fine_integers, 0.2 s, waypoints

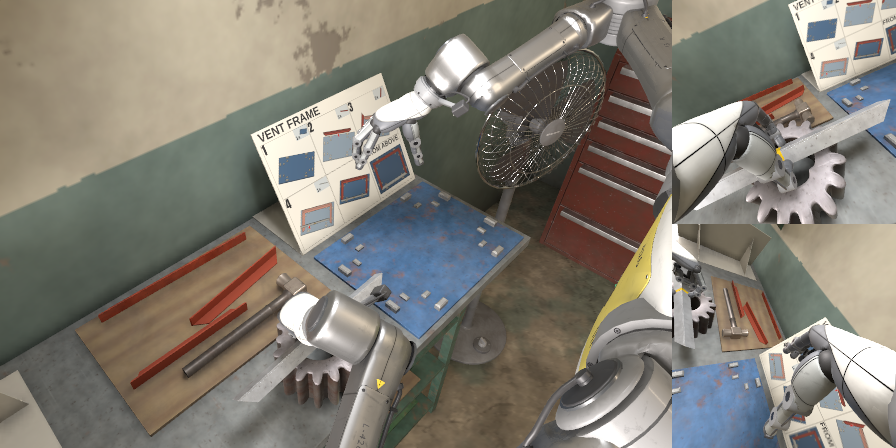R 586 -172 253, 0 0 -100, 80 60 0, 104, tips 9 -10 133, 25 112 135, 6 113 135, -11 113 131. L 504 163 108, -2 -24 -97, -100 9 0, 13, tips 16 -31 123, 18 -71 124, 7 -49 68, -11 -46 61. Base. Camera 177 543 834, 44 -58 -68, -79 -61 0
58558,-17192,25286,13980,28122,16,10370,875,-1008,13304,2486,11239,13487,647,11279,13530,-1135,11325,13130,50395,16260,10841,19937,-21776,2487,1299,1633,-3058,12287,1764,-7063,12432,688,-4891,6772,-1117,-4618,6064,0,0,0

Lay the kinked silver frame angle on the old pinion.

58550,-17193,25287,13981,28129,23,10370,877,-993,13309,2491,11221,13493,655,11266,13535,-1140,11305,13136,50363,16295,9914,19953,-21767,2502,47,1984,-5914,10981,2362,-4362,10832,687,-4889,6727,-1118,-4621,6056,10,0,0
